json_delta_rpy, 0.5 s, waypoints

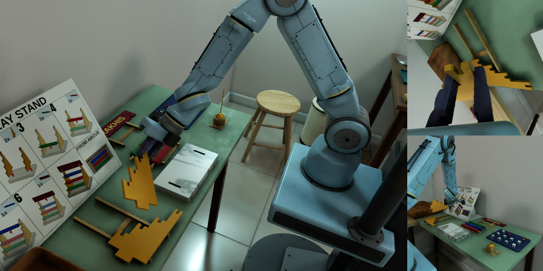R 525 293 142, 35 59 -73, -36 -64 -68, 22. Base. Camera 174 840 711, 27 -75 -61, -91 -41 9

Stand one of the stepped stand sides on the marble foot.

{"arm": {"position": {"x": 0.7, "y": -11.4, "z": 18.2}, "rotation": {"roll": -2.7, "pitch": -15.3, "yaw": 15.9}, "grip": 0.00}, "base": {"forward": -0.1, "left": 0.0, "turn_left": 0.0}}
